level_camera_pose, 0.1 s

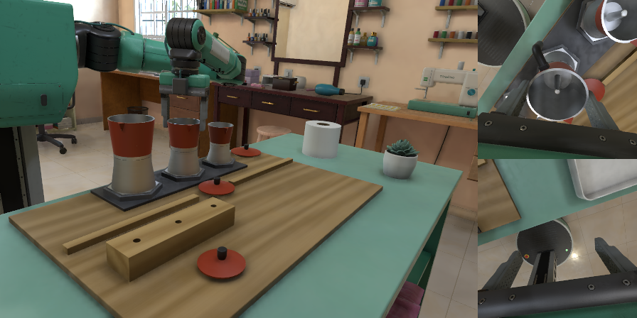R -521 70 498, 0 100 -1, -74 0 -67, 110. L -124 183 824, 0 100 0, 99 0 -15, 81. Base. Camera 337, 2 31 95, 100 -6 0
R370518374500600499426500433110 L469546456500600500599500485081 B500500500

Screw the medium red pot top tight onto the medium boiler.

L469546456500600500582500442072
